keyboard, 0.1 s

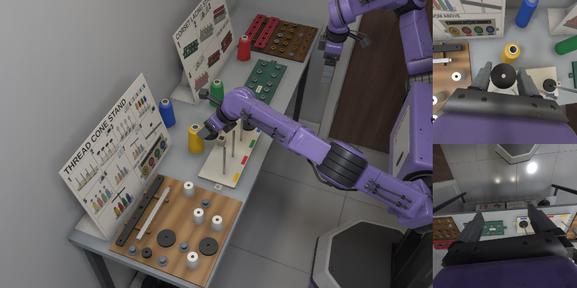R 356 872 1095, 0 100 0, -29 0 -96, 94. L -30 972 930, -44 84 33, 60 0 80, 55. Base. Camera 1131, 0 75 66, 100 0 0

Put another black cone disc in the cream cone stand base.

L> d17 r6 w14 q1 x4
